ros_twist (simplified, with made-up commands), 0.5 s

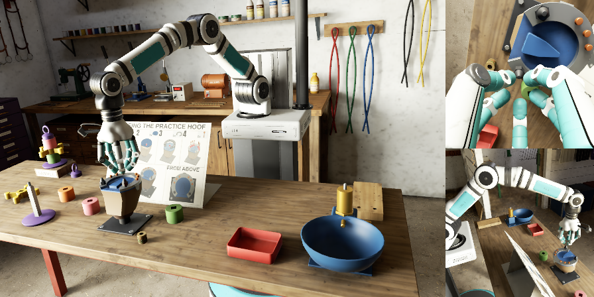R 654 -242 213, 0 -1 -100, -82 57 -1, 26, tips 0 -22 146, 20 -6 146, 12 17 146, -12 17 146, -19 -6 146. Base. Camera 1463 436 596, -87 -37 -33, -36 93 -9

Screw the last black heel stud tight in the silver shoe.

twist: {linear: {x: 0.003, y: -0.001, z: -0.042}, angular: {x: 0.02, y: 0.00, z: 0.00}}
gripper: {position: 0.026}
thumb: {thumb_x: 0.000, thumb_y: 0.000, thumb_z: 0.000}
index: {index_x: 0.000, index_y: 0.000, index_z: 0.000}
middle: {middle_x: 0.000, middle_y: 0.000, middle_z: 0.000}
ring: {ring_x: 0.000, ring_y: 0.000, ring_z: 0.000}
little: {little_x: 0.000, little_y: 0.000, little_z: 0.000}
cmd_vel: {linear: {x: 0.000, y: 0.000}, angular: {z: 0.000}}
